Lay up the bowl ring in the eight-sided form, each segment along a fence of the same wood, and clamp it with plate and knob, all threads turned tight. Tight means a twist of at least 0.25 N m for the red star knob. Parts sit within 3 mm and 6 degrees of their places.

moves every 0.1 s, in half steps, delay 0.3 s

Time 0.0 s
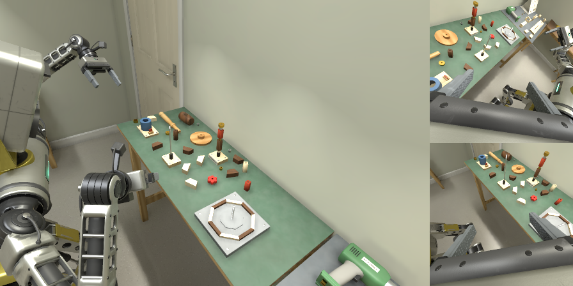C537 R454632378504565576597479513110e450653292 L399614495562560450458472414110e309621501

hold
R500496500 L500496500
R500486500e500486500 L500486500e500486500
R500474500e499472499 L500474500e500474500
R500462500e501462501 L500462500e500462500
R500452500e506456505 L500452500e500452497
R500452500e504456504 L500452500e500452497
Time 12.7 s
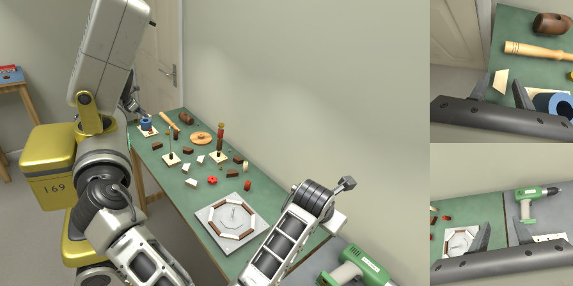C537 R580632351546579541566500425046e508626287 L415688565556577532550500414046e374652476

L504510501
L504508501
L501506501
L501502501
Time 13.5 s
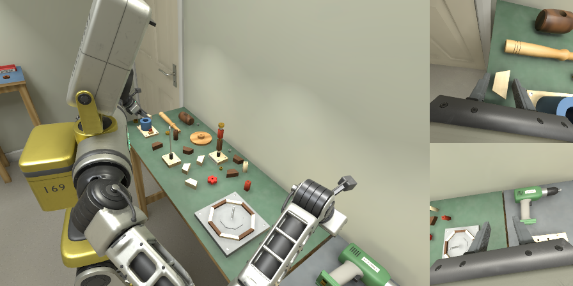C537 R580632351546579541566500425046e508626287 L417692566556577532550500414046e375653477

hold
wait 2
L500486500
L504468498
L528452491
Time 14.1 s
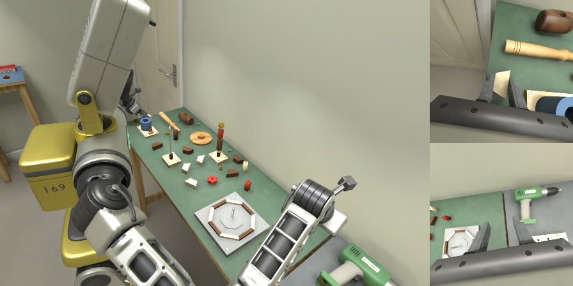C537 R580632351546579541566500425046e508626287 L416691566556577532550500414027e375653477

L553444481499500501500
R500500500 L569448461e500504494
L575456444e501512484
L574462435e499512483
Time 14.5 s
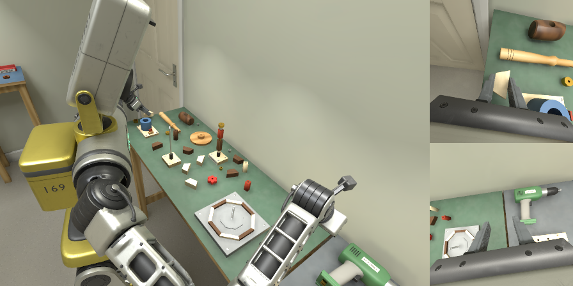C537 R579632351546579541566500425046e508626287 L421683565555577533551500414027e374652477

L576464431e500510489
L574468430e503508494
L573470428499502501500e506506500
L574470427
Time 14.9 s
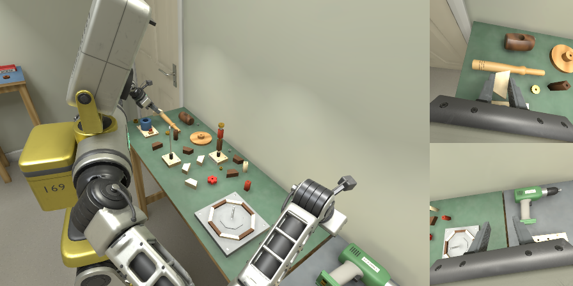C537 R579632351546579541566500425046e508626287 L437674552555577532551500414027e374653475

L574470427
L573472425
L571474424
L573474425
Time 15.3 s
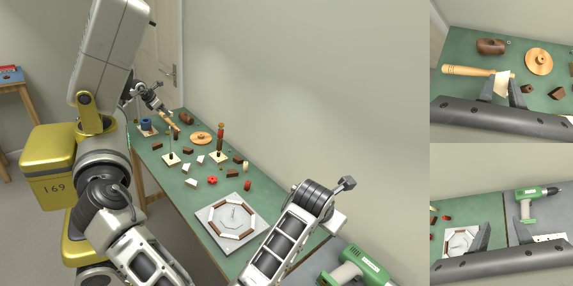C537 R579632351546579541566500425046e508626287 L454667536554578532550501413027e375655474

L573476425
L571476424
L570474423497502500500
L571474421497506500500
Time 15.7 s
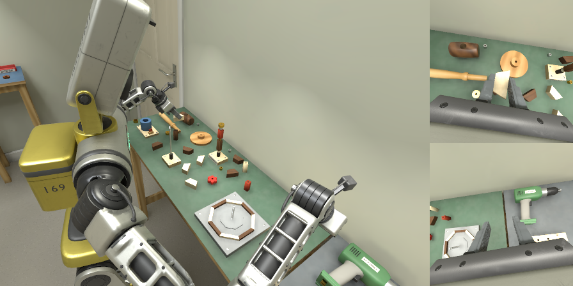C537 R579632351546579541566500425046e508626287 L470661519554578532550501413027e380654480

L569474420500510500500
L567474417500512500500e581472548
L565474416497512500500e595482536
L564474414499514499500
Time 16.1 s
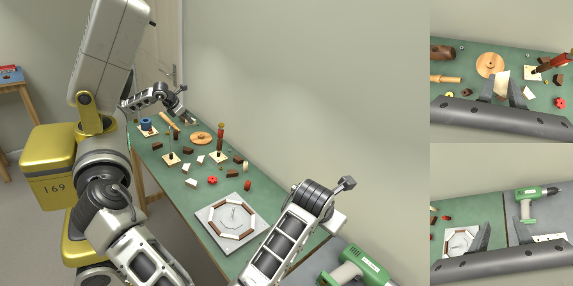C537 R579632351546579541566500425046e508626287 L486656502555578530548500412027e391650492

L562472413499514499500e609488515
L559472410497514500500e612478509
L554470408499514501500e612472503
L549470404500514500500e610468494
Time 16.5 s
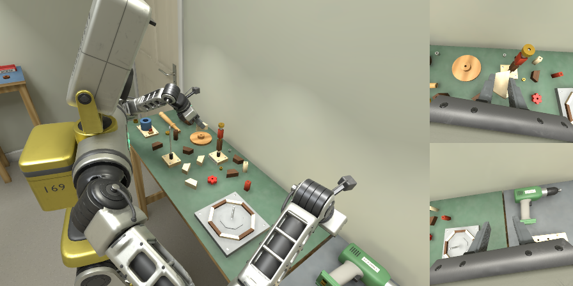C537 R579632351546579541566500425046e508626287 L499650483557578525539501408027e412645500

L542470402499514499500e604462485
L532468401499514499500e597456481
L521466399500514500500e594444478
L502466398500514500500e587438472
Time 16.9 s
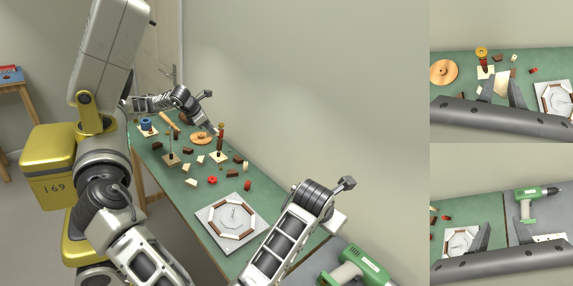C537 R580632351546579541566500425046e508626287 L511643463559578519530500405027e437639501

L482468399499514499500e575432469
L467474401499514499500e566428471
L457486405500514500500e561430464
L466508402499514501500e559436451
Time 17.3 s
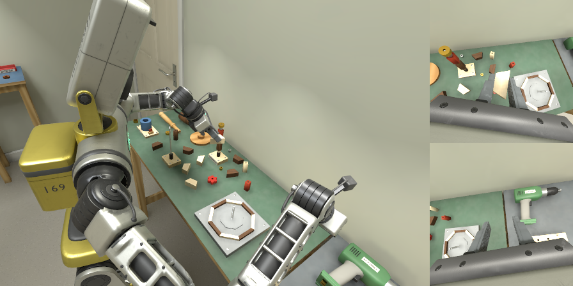C537 R580632351546579541566500425046e508626287 L514636440561578513520500402027e458627496

L484528400499512501500e559446440
L503548407500512500500e550452437
L518562416499514499500e538462445
L530568424497514500500e532496448
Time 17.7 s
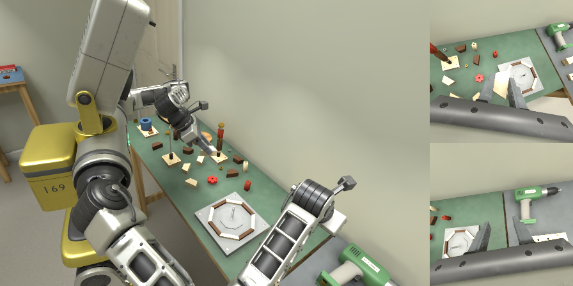C537 R579632351546579541566500425046e508626287 L506635419563578507510500401027e472612487

Re500502503 L536572429497514500500e528528450
L542576435499514499500
L546578439499514499500
L548580443499514499500
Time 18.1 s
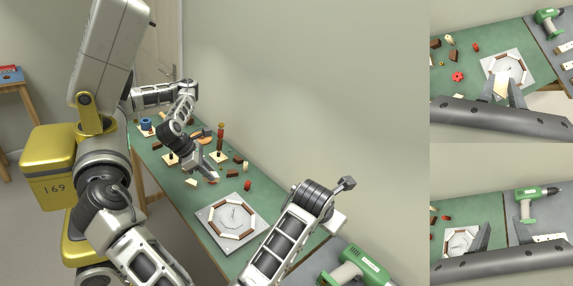C537 R579632351546579541566500425046e508627287 L511649400563578501501500400027e482605473

L548578446499514499500
L545572452499512499500
L541562462499510499500
L530544474500508500500
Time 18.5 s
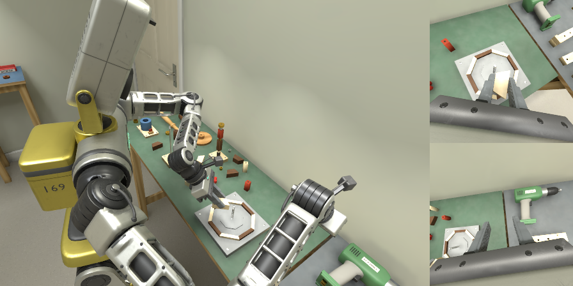C537 R579632351546579541566500425046e508627288 L521666387563577495491500400027e486614463

L519528482
L511514491499502499500
hold
hold
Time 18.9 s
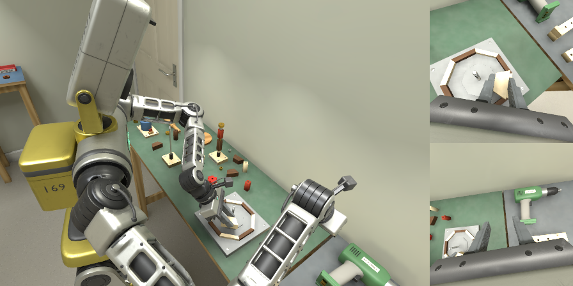C537 R579632351546579541566500425046e508627288 L528678380563577490484501401027e487622456

hold
L500512500e501500499
L500524500
L500526500501500501500
